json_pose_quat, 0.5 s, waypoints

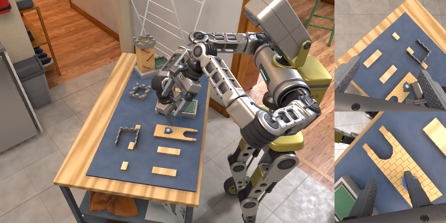R 462 0 103, -30 5 -95, 66 73 -17, 45. L 495 166 354, 49 11 -86, 33 -94 7, 95. Base. Camera 553 884 1001, -4 -72 -69, -100 7 0
{"right": {"position": [0.462, 0.000, 0.103], "rotation": [0.152, -0.365, -0.918, 0.033], "gripper": 0.045}, "left": {"position": [0.495, 0.166, 0.354], "rotation": [0.011, -0.950, -0.170, -0.262], "gripper": 0.095}, "base": [0.000, 0.000, 0.000]}

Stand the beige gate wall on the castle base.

{"right": {"position": [0.456, 0.002, 0.101], "rotation": [0.175, -0.554, -0.810, 0.083], "gripper": 0.085}}
